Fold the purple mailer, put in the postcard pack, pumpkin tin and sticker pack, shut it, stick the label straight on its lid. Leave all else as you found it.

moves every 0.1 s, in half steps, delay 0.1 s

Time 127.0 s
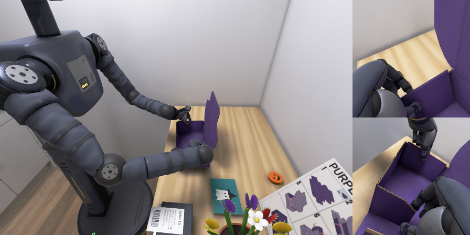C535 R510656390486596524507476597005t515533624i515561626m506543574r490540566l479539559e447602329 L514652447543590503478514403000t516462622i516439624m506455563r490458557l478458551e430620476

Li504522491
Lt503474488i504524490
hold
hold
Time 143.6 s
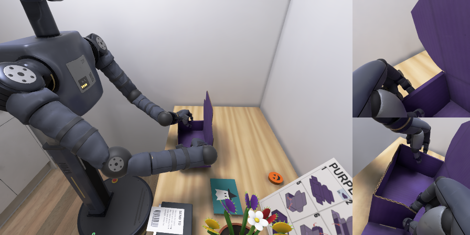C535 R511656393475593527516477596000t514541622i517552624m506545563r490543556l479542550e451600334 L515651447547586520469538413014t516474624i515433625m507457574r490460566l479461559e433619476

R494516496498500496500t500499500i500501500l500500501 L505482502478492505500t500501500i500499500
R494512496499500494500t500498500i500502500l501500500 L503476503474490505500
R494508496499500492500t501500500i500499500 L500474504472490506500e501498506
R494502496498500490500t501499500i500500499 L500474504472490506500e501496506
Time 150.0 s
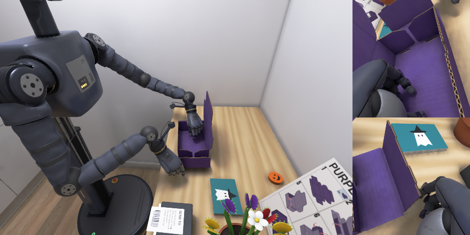C535 R493659374507595531569518430052t515501624i515593626m507544574r490540566l479539560e404625336 L516662429500600491472509595018t516476625i516431625m507457574r490460566l478461559e447603498

Le465546456
Lt494502500e466542454
Le468540448
Lt494502500e469536446
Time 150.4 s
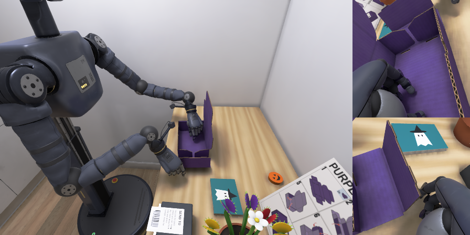C535 R493659374507595531569518430052t515501624i515593626m507544574r490540566l479539560e404625336 L516662429500600490472509595018t516477625i516431625m507457574r490460566l478461559e442611490

Le472532442
L500530504t494501500e473526440
Le477522438
Lt494502500e480516445
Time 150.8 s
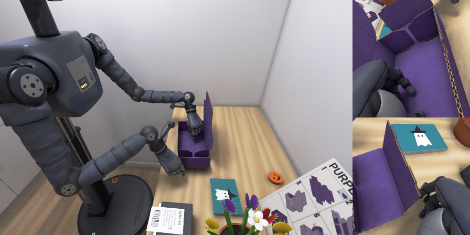C535 R493659374507595531569518430052t515501624i515593626m507544574r490540566l479539560e404625336 L516662429500600490472509595017t516476624i516431625m507457574r490460566l478461559e438616478

L499530503
hold
Lt494502500
hold
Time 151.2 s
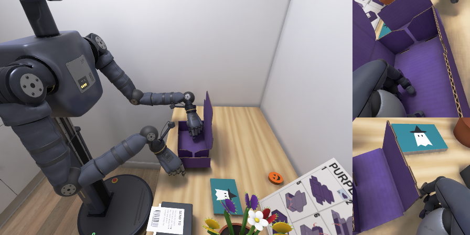C535 R493659374507595531569518430052t515501624i515593626m507544574r490540566l479539560e404625336 L516662429500600491472509596017t515476624i516431625m507457574r490460566l478461559e436618471

hold
Re509496485
Re526484456
Re541474434 Lt493503501
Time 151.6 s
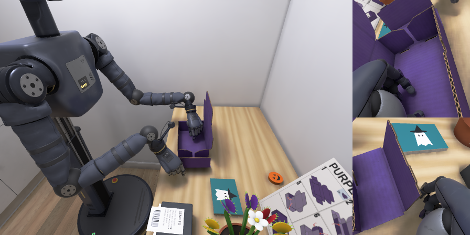C535 R492659374507595531569518430052t515501624i515593626m507544574r490540566l479539560e404625335 L516662429500600491472509596017t515476623i516431625m507457574r490460566l478461559e436618471

Re548466431
Re549462434
Re552458440 L500528504
Re553456446 Lt493503501
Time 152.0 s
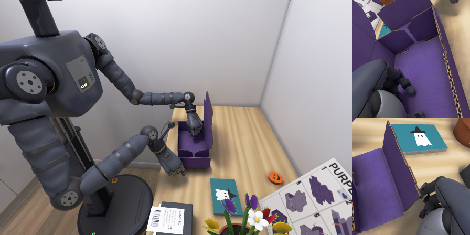C535 R493659374507595531569517430052t515501624i515593626m507544574r490540566l479539560e414618321 L516662429500600491472509596018t515476624i516431625m507457574r490460566l478461559e436618471

Re551454453
Re552452459
Re547454468
Lt494503501
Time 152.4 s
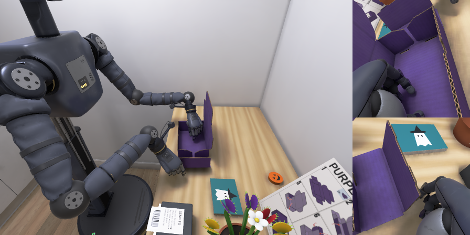C535 R493659374507595531569517430052t515501624i515593626m507544574r490540566l479539560e425609311 L516662429500600491472509596017t515476624i516431625m507457574r490460566l478461559e436618471

hold
R504504500
hold
hold
R506500524502504499500 Lt493504501
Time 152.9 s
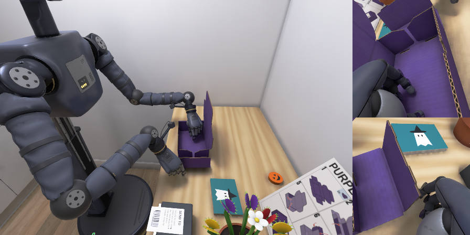C535 R493659374507595531569518430052t515501624i515593626m507544574r490540566l479539560e428605309 L516662429500600491472509596017t515475624i516431625m507457574r490460566l478461559e436618471

R506494543505508496500t500502500i500498500
R510478546513510490500t500505500i500497500e504512520 Lt494504501
R513464534523512488500t500502500i500498500e496504502 Lt494504500
R518462525532510492500t500504500i501497500e492500492
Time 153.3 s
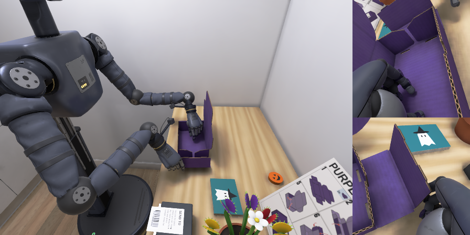C535 R493656380512593535566518428050t515503624i515592626m507544574r490540566l479539560e429608313 L516662429500600491472509596017t515475625i516431625m507457574r490460566l478461559e436618471

R520468526536504502500t500499500i501499500e493496490
R525474526535498511500t500499500i501499500 Lt494505500
R524482524533492516500
R525490522530484517500
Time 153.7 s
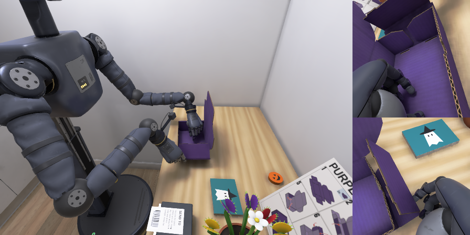C535 R496648386514582556563536431048t515504624i514591625m507544574r490540566l479539560e428607311 L516662429500600491472509596018t515476624i516431625m507457574r490460566l478461559e436618471

R527494521526478519500i501498500
R529498520522476521500
R528500518520480520500t500501500
R525502513516502517500t500506501i501494501m500500499r500500499l500500499
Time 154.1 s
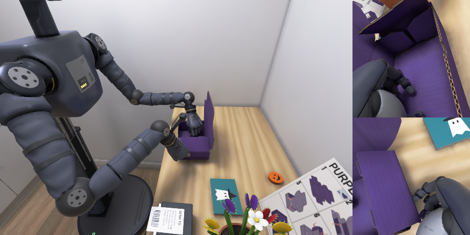C535 R500646391495570571565556449048t515504624i515590625m507544574r490540566l479539560e432604311 L516662429500600491472509596018t515477624i516431625m507457574r490460566l478461559e436618471

R519504504513522514500t500508501i501492501m500500497r500500497l500501498
R516506502513532514500t500509500i501491500 Lt494504501
R519506498512536512500t500507499i501492500m500500497r500500497l501500498
R522504499514536511500t500505499m500500497r500501498l500500498
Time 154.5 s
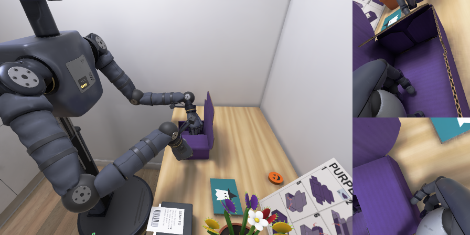C535 R503645393496561579553568450038t515511625i515584626m507544571r490540564l479540558e433605313 L516662429500600491472509596018t515476624i516431625m507457574r490460566l478461559e436618471

R520506500514536511500t500506499i500493499r500501498e493510510
R520506500512536512500t500498500i500501500m500500505r500500502l500500502 Lt495504501
R518506501509534511500t500498500i500499500r500499504l500499504
R519506503503528507500r500500502l500500502
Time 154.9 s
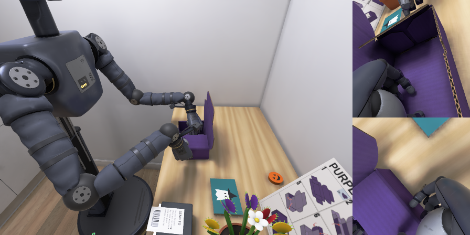C535 R507645392513554583533577445029t515517624i515579625m507543570r490541562l478540556e431608315 L516662429500600491472509596018t515476624i516431625m507457574r490460566l478461559e436618471

R518508505492522501500i500499500r500500502l500500501
R516508506479512496500t500506500i501494500m500500499
R515508509466502493500t500508500i501493500m500500497r500500499l501500499 Lt496504501
R517510510461498491500t500508499i501492499r500500497l501500498
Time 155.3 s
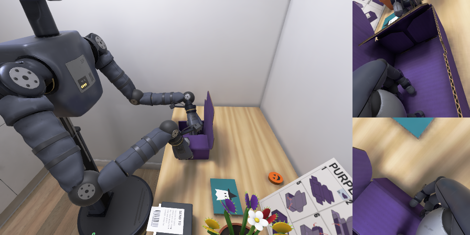C535 R510646393525558577522575437031t515516624i515579625m507544574r490540566l478539559e432609320 L516662429500600491472509596018t515476624i516431625m507457574r490460566l478461559e436618471

R516512511461500491500t500507499i500493499m500500497
R511512510461504491500t500506499i500494499
R507510510460506494500t500505500l500501499e533494540
R507510510461508496500t500505500i500496500m500500499r500501499e534492546
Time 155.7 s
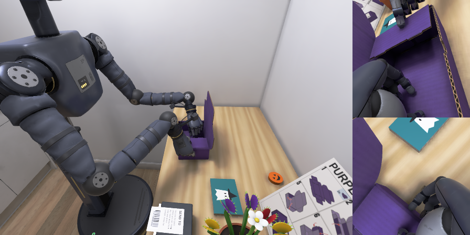C535 R512648394530575559526553419019t515523623i515571625m507544571r490540563l479539557e438608327 L516662429500600491472509596017t515476625i516431625m507457574r490460566l478461559e436618471

R507510510460508498500t500505500l500500499e532492552 L500526504
R507512510460508498500i501495500m500500499r500500499l500500499e529490555 L500508509t496505500
R506516508460508498500t501505499i501495499m500500498r499500498 L500484515e497498532
R505516506459506501500i501494499l500500499 L500448530494498501500t498505500e502490563
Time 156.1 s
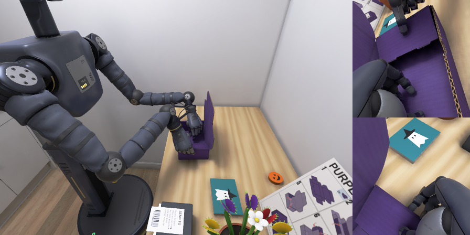C535 R512650394536587533521527406015t515527624i515568625m507544570r490541562l479540556e445607337 L516662429499600491472509596017t514475625i516431625m507457574r490460566l478461559e436618471

R502512505459506501500t500505499 L497414543491496500500t502500500i500499500e499486566
R501510502462508499500 L490408551489492500500t503497500i499499500
R502512499469508499500t500505499i500495499 L486416552492486501500t503499500i500497500
R503514497475508498500t500505499i500494499m500500501 L482432552497480503500
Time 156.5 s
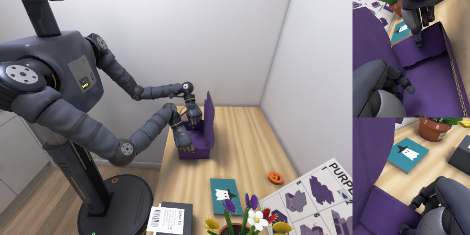C535 R513652395537593506516500401010t515529623i516566624m507544568r490541560l478540555e449604349 L515647437500599486469514594021t514479625i515430625m507457574r490460566l478461559e435616483

R502512495481508497500t501506499i501493499 L479446551502474504500t501503500i500496500
R501510493488504499500t501507499i501493499 L474460551504470505500
R502510490t502509498i501492498 L472464550505466506500t500503500i500497500
R503506488503494497500t502511497i501491497m499500500 L473466547505466506500t500504500i500496500
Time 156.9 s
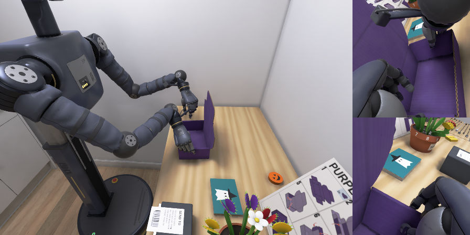C535 R514653394539592492512486402007t515531623i516562624m507543568r490541560l478540555e450603356 L510635449501599486452513587024t515480625i515426625m507457574r490460566l478461559e429617491

R503504488507490497500t502512497i501490497m500500499 L474468549507466506500
R502506490501490502500t502513497i502490497l501501499 L474468549506466504500t500505500i500495500e470506516
R502506495492494506500t502513496i502489496r500501500 L474468544506470504500e474504511
R500506500486496508500t502514496i502489497m500501499 L484480527503482503500
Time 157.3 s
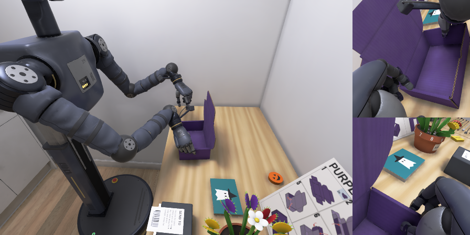C535 R514653392540592495517488402002t516535623i516559623m507543567r490541560l478540555e450604352 L504628459500599490431508572031t515485625i515422625m507457574r490460566l478461559e421618496

R502506504483498510500t501514495i501489496r500501499l500500499 L496494511
R500510504477496512500t501514495i501488496e517480534 L501502502501498502500
R500512504473496514500t501515495i502485495m500500499r500500499l500500499e522474539
R499512503477498512500t501515494i503484494r500500499e514480537
